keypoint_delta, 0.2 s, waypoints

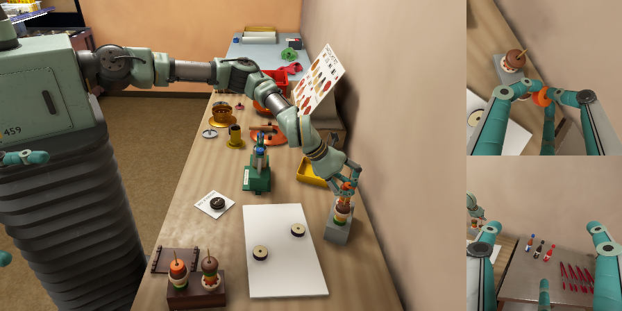R -304 258 276, 98 7 -18, -19 14 -97, 142, tips 0 -82 147, 71 41 147, -71 41 147. L 320 559 641, 67 74 -5, 74 -67 -6, 21, tips 0 13 142, 21 1 143, -21 -1 143. Base. Camera 764, -1 57 82, 100 2 0

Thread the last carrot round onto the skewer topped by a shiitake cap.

R502500500499501500499501500 L497517500492506500516487499t500497499i480496494m518497495 B500500500
